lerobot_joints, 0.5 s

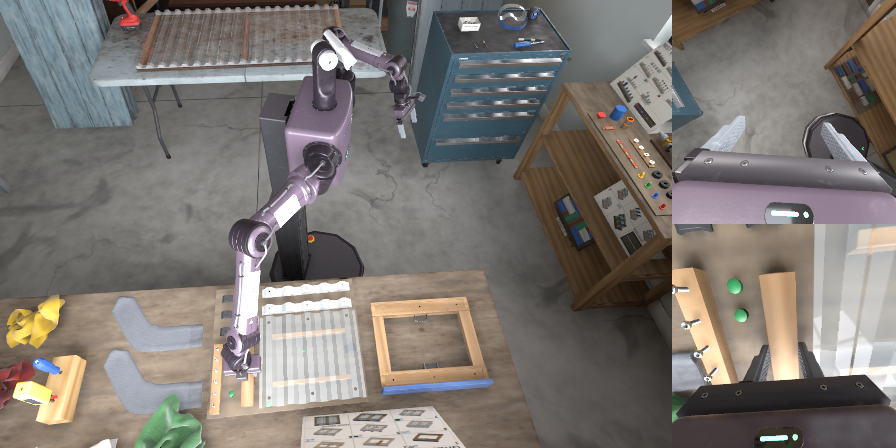R joints 73 117 -143 63 -26 32 -53, -73 -730 33, 0 0 -100, 96 28 0, 39. L joints 89 110 -96 132 -63 -4 90, 356 383 199, 35 -13 -93, -34 -94 0, 110. Torso joints 788. Base. Camera 256 -1034 1404, -9 57 -82, 98 17 2
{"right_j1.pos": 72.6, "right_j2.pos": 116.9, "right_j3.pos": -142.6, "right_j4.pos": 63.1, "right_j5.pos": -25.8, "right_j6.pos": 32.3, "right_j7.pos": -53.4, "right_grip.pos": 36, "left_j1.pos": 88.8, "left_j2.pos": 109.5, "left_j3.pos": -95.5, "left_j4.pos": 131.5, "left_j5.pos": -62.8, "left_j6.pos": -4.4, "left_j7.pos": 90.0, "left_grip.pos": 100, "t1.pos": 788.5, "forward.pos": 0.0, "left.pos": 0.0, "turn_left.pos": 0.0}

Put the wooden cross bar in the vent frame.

{"right_j1.pos": 64.6, "right_j2.pos": 119.7, "right_j3.pos": -133.8, "right_j4.pos": 67.3, "right_j5.pos": -28.0, "right_j6.pos": 32.6, "right_j7.pos": -54.1, "right_grip.pos": 0, "left_j1.pos": 88.8, "left_j2.pos": 109.6, "left_j3.pos": -95.5, "left_j4.pos": 131.5, "left_j5.pos": -62.7, "left_j6.pos": -4.4, "left_j7.pos": 89.9, "left_grip.pos": 100, "t1.pos": 788.6, "forward.pos": -0.1, "left.pos": 0.0, "turn_left.pos": 0.0}
